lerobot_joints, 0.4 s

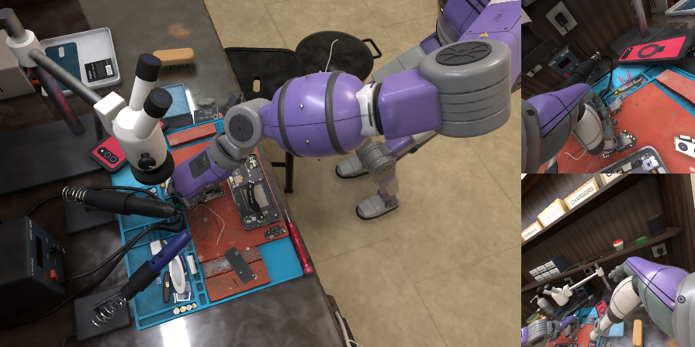R joints 84 52 -10 120 -105 68 -106, 547 -156 327, 21 85 -47, 98 -17 13, 96, tips 15 -12 123, 21 106 124, 4 106 125, -13 107 122. L joints -41 142 51 80 70 -36 61, 683 231 6, 1 0 -100, -100 -3 -1, 8, tips 17 -30 107, 18 -62 108, 6 -43 69, -10 -42 61. Torso joints 279. Camera 692 598 676, -18 -48 -86, -95 32 1
{"right_j1.pos": 83.5, "right_j2.pos": 51.7, "right_j3.pos": -10.2, "right_j4.pos": 120.0, "right_j5.pos": -105.2, "right_j6.pos": 67.6, "right_j7.pos": -106.2, "right_grip.pos": 100, "right_thumb_x.pos": 14.9, "right_thumb_y.pos": -12.0, "right_thumb_z.pos": 123.1, "right_index_x.pos": 21.1, "right_index_y.pos": 105.6, "right_index_z.pos": 124.2, "right_middle_x.pos": 3.9, "right_middle_y.pos": 106.3, "right_middle_z.pos": 125.3, "right_ring_x.pos": -12.5, "right_ring_y.pos": 106.7, "right_ring_z.pos": 121.6, "left_j1.pos": -41.4, "left_j2.pos": 141.9, "left_j3.pos": 51.2, "left_j4.pos": 80.4, "left_j5.pos": 70.0, "left_j6.pos": -36.5, "left_j7.pos": 61.2, "left_grip.pos": 8, "left_thumb_x.pos": 17.3, "left_thumb_y.pos": -29.9, "left_thumb_z.pos": 106.8, "left_index_x.pos": 18.3, "left_index_y.pos": -62.0, "left_index_z.pos": 107.8, "left_middle_x.pos": 6.2, "left_middle_y.pos": -43.4, "left_middle_z.pos": 68.8, "left_ring_x.pos": -10.1, "left_ring_y.pos": -41.5, "left_ring_z.pos": 60.5, "t1.pos": 279.2}

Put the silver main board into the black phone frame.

{"right_j1.pos": 83.4, "right_j2.pos": 51.7, "right_j3.pos": -10.3, "right_j4.pos": 120.0, "right_j5.pos": -105.2, "right_j6.pos": 67.6, "right_j7.pos": -106.2, "right_grip.pos": 100, "right_thumb_x.pos": 14.9, "right_thumb_y.pos": -12.0, "right_thumb_z.pos": 123.1, "right_index_x.pos": 21.1, "right_index_y.pos": 105.6, "right_index_z.pos": 124.2, "right_middle_x.pos": 3.9, "right_middle_y.pos": 106.3, "right_middle_z.pos": 125.3, "right_ring_x.pos": -12.6, "right_ring_y.pos": 106.7, "right_ring_z.pos": 121.6, "left_j1.pos": -40.2, "left_j2.pos": 138.1, "left_j3.pos": 54.6, "left_j4.pos": 89.0, "left_j5.pos": 64.8, "left_j6.pos": -42.0, "left_j7.pos": 65.3, "left_grip.pos": 0, "left_thumb_x.pos": 18.3, "left_thumb_y.pos": -35.9, "left_thumb_z.pos": 103.8, "left_index_x.pos": 19.3, "left_index_y.pos": -56.0, "left_index_z.pos": 104.8, "left_middle_x.pos": 6.2, "left_middle_y.pos": -44.4, "left_middle_z.pos": 66.8, "left_ring_x.pos": -10.1, "left_ring_y.pos": -41.5, "left_ring_z.pos": 59.5, "t1.pos": 280.0}
